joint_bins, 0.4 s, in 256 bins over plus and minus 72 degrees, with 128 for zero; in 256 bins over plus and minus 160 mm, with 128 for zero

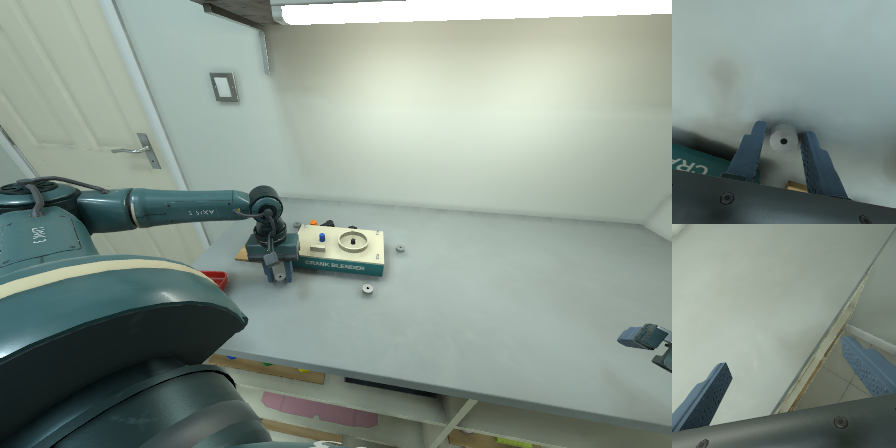R joints 92 52 -86 136 -130 98 -85, 451 -203 153, 69 -18 -70, -26 -96 -1, 110. L joints 60 93 -70 121 -94 80 67, 324 415 16, 1 0 -100, -62 78 0, 36. Torso joints 336. Base. Head 39 34. Camera 99 55 443, 65 52 -56, 62 -78 0

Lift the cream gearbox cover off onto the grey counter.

128 128 128 128 128 128 128 255 133 129 135 129 135 138 100 84 128 128 128 128 128 128
